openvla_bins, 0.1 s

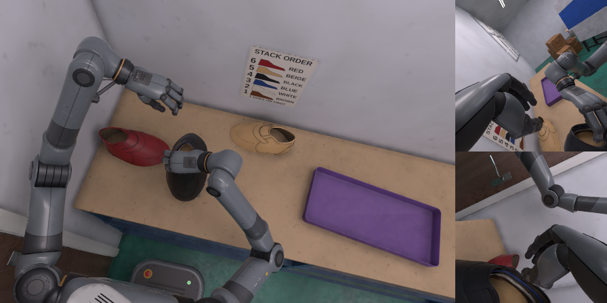R -170 34 964, -38 -11 92, -92 1 -39, 17, tips 17 30 123, 25 64 124, 6 63 124, -14 63 121. L -165 -119 807, 27 40 88, -94 -10 33, 25, tips 17 -26 123, 25 -68 125, 6 -68 125, -14 -68 121. Camera 1221, 9 -39 -92

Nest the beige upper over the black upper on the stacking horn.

129 128 126 128 128 128 45 128 128 128 128 128 128 128 128 128 128 128 128 128 128 128 128 128 128 68 128 128 128 128 128 128 128 128 128 128 128 128
